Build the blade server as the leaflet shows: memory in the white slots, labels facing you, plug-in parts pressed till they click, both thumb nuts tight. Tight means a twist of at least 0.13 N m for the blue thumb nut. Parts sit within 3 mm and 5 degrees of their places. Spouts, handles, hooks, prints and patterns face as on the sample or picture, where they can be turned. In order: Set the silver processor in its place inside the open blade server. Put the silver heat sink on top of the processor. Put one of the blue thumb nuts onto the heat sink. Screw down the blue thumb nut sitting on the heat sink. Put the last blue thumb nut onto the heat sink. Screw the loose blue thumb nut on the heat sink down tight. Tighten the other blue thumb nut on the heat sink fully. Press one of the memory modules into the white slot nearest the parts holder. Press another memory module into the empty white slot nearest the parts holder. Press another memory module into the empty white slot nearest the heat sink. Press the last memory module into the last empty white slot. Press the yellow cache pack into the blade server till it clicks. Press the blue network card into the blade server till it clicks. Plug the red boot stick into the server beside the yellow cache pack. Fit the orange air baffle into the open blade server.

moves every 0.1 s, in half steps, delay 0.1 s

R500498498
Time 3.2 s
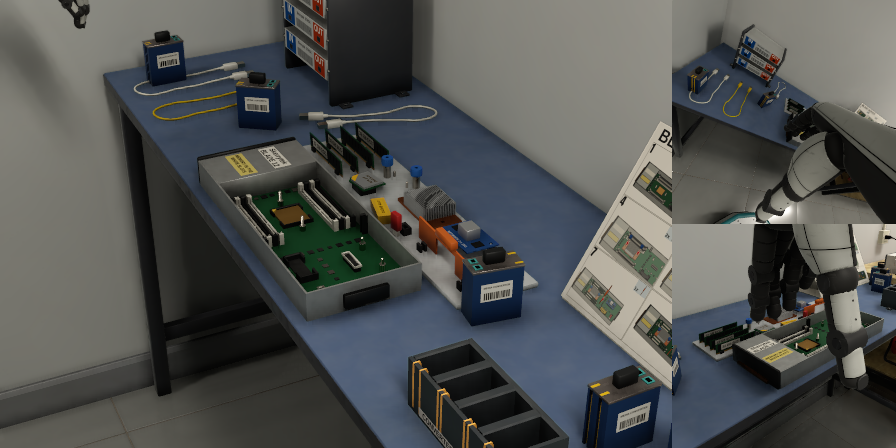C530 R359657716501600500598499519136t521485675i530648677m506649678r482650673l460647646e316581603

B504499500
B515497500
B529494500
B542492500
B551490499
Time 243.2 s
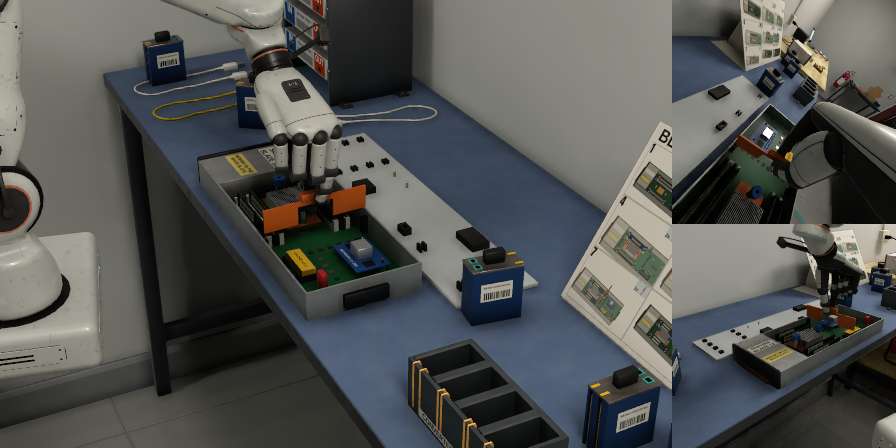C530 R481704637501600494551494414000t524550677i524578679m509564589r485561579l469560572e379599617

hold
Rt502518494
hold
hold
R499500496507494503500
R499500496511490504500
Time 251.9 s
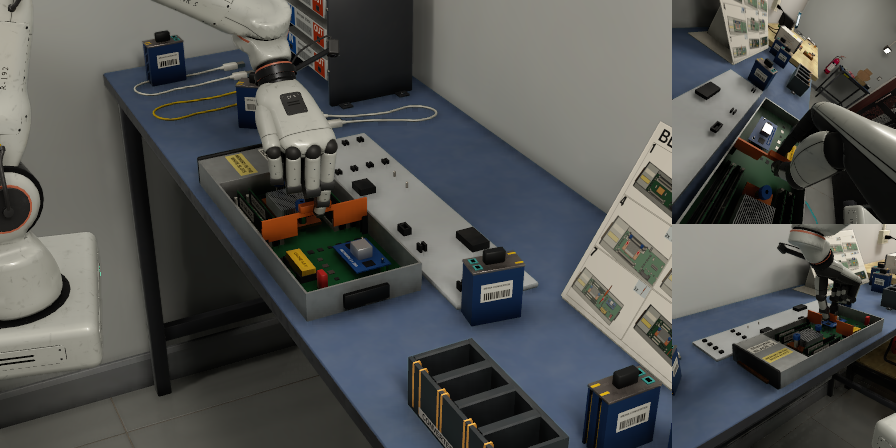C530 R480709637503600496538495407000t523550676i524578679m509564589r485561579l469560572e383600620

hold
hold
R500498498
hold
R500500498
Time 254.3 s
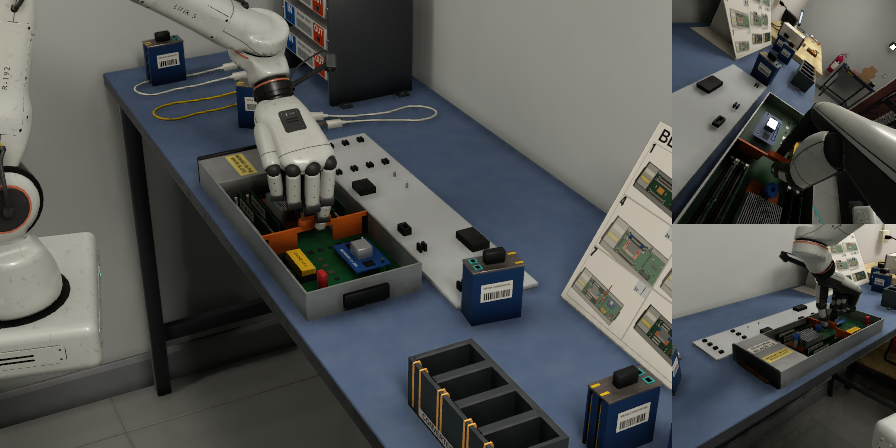C530 R480715637504600498538496408003t522548677i524580679m509564589r485561579l469560572e384600620

Rt501497500i500503500
hold
Rt500499500i499504500m500500503r500498503l500499502
Rt499502500m500498510r500497509l501497507
Ri498502499m500499507r501500507l500498505
Rt499502500m500499509r501499504l501498508
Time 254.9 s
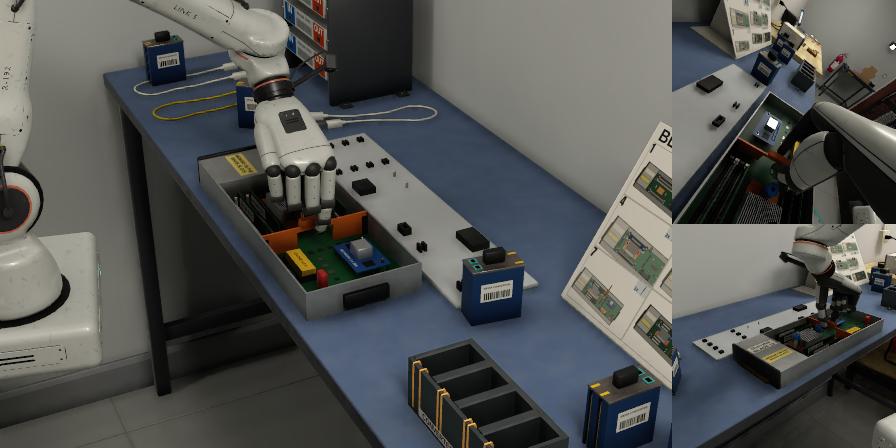C530 R480715637504600498538496408007t523546677i523585679m509563593r486558583l469558575e384600620

Rm500499507r500500503
Rm500498505l501498504
Rm499500503r499500503l501500502
Rr500500503
R498498498t500498500i500503500r500500503
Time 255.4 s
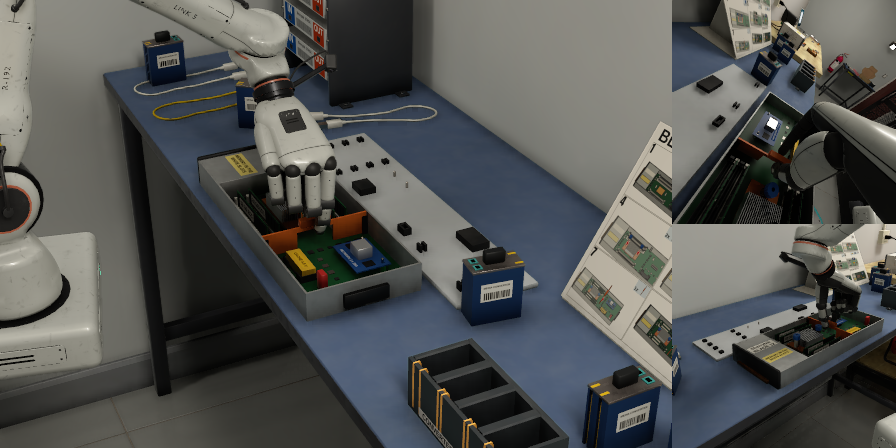C530 R480715637504600498538496408005t522547677i522585678m509561604r486558590l470556584e384600620

R498492498t499492500i499508500m500500501
R500484498t499487500i499514500r500499502l500500501
R500470498t500486500i499514500m500500501
R502458498
R509444492
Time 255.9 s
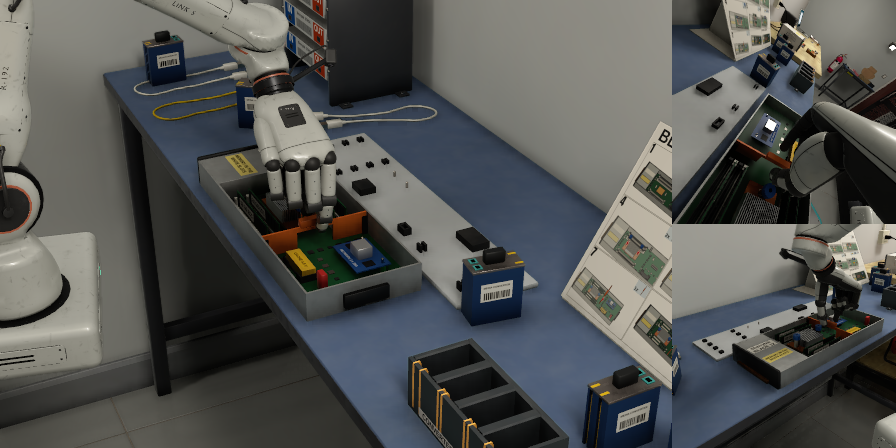C530 R480712637504600498538496408024t521535677i522598678m509562605r486557594l470556585e383600619

R515434486t500499500
R524428478
R533428472
R535436472
R529446475
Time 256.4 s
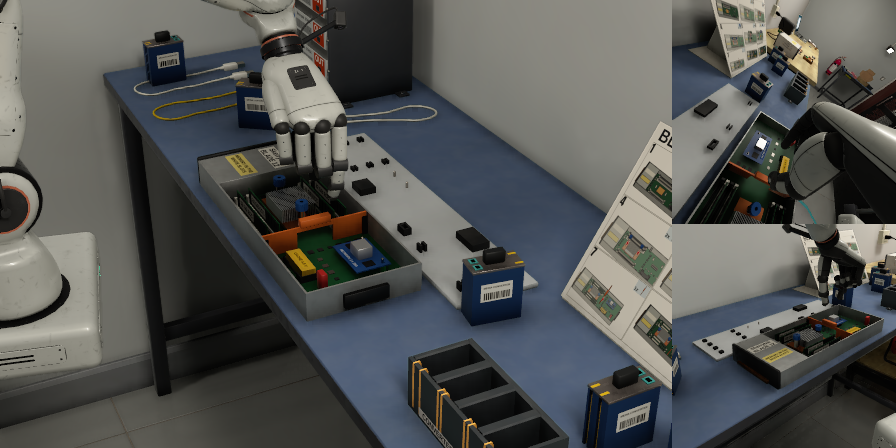C530 R485694633504600498538497408030t521531677i522602678m509562606r486557594l470556585e379599616

R522460481
R514474487
R507488494
hold
R498500498
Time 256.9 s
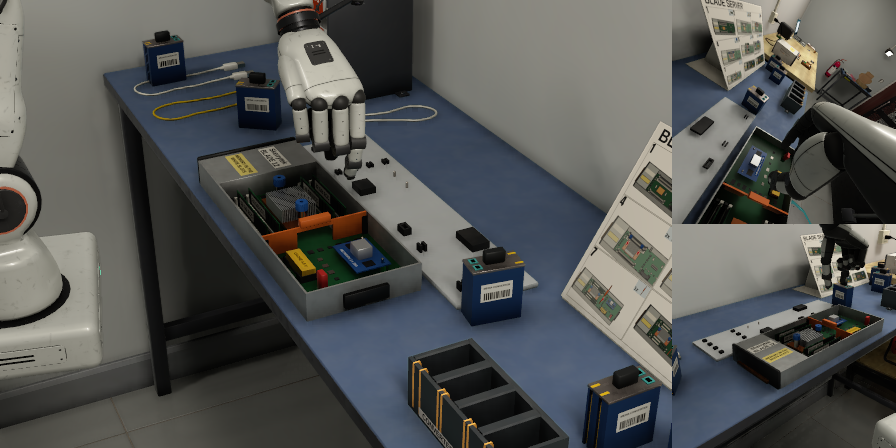C530 R491685629504600498538497408030t521531677i522602678m509562606r486557594l470556585e380599616

hold
hold
hold
hold
hold
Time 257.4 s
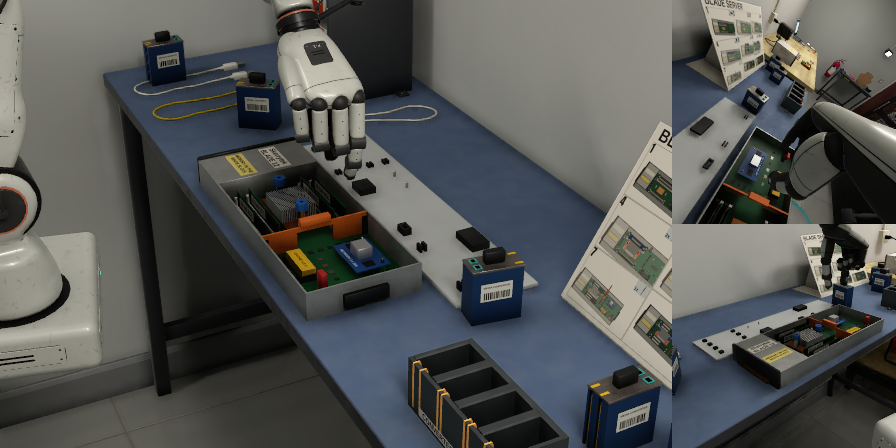C530 R491685629504600498538496408030t521531677i522602678m509562606r486557594l470556585e380599616

hold
hold
hold
hold
hold
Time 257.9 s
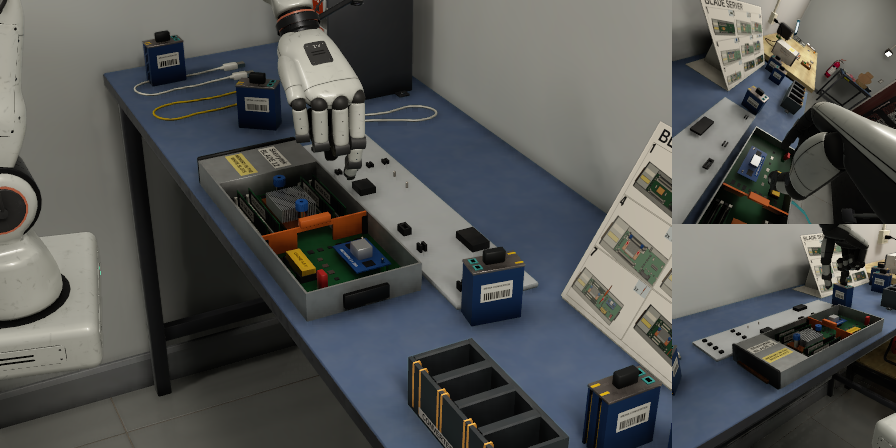C530 R491685629504600498538496408030t521531677i522602678m509562606r486557594l470556585e380599616

done
